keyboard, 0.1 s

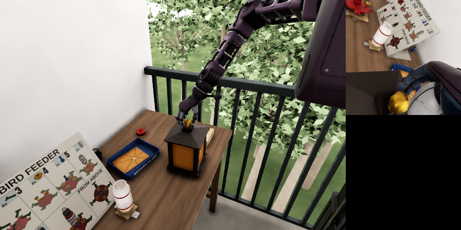R 45 456 671, 0 100 0, -95 0 -32, 34, tips 13 16 105, 20 63 105, 5 63 105, -8 33 55, -18 33 50. Base. Camera 1450, -2 53 85, 100 4 0

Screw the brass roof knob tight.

> r1 q11
